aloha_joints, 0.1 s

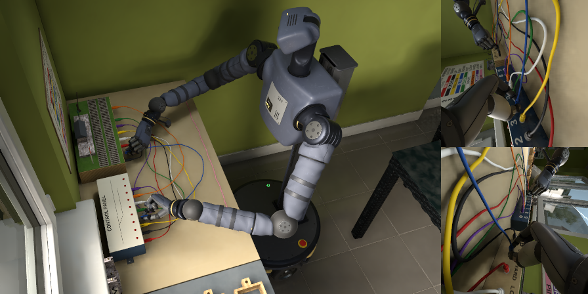R joints 24 36 -27 90 71 -36 -96, 647 -211 46, 82 -2 -57, 7 99 7, 0, tips 14 37 124, 16 57 125, 7 45 63, -10 43 56, -22 42 51. L joints 38 31 -45 83 68 -34 -92, 670 113 46, 82 -5 -57, 7 100 1, 0, tips 14 -37 124, 16 -57 126, 7 -45 63, -10 -43 56, -22 -42 51. Torso joints 683. Base. Camera 798 962 1413, -29 -59 -76, -92 38 5
[0.662, 0.542, -0.786, 1.456, 1.187, -0.600, -1.609, 0.00, 0.014, -0.037, 0.124, 0.016, -0.057, 0.126, 0.007, -0.045, 0.063, -0.010, -0.043, 0.056, -0.022, -0.042, 0.051, 0.418, 0.634, -0.475, 1.566, 1.246, -0.622, -1.680, 0.00, 0.014, 0.037, 0.124, 0.016, 0.057, 0.125, 0.007, 0.045, 0.063, -0.010, 0.043, 0.056, -0.022, 0.042, 0.051, 0.683, 0.000, 0.000, 0.000]

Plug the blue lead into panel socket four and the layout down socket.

[0.675, 0.529, -0.788, 1.426, 1.202, -0.599, -1.629, 0.00, 0.018, -0.064, 0.112, 0.021, -0.029, 0.112, 0.007, -0.045, 0.063, -0.010, -0.043, 0.056, -0.021, -0.042, 0.051, 0.436, 0.624, -0.479, 1.538, 1.258, -0.624, -1.698, 0.00, 0.018, 0.065, 0.112, 0.021, 0.031, 0.113, 0.007, 0.045, 0.064, -0.010, 0.043, 0.057, -0.021, 0.042, 0.051, 0.683, 0.000, 0.000, 0.000]
